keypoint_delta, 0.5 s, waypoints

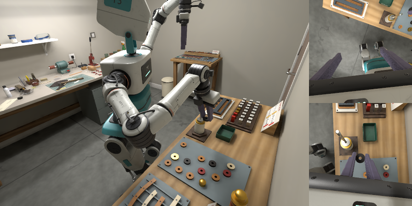R 226 432 615, 29 93 24, 65 0 -76, 29. L 165 164 980, 0 100 0, -22 0 -98, 128. Base. Camera 604, -3 49 87, 100 5 0

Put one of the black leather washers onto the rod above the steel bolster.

R504430572509500483475500529 L500499500 B499500500
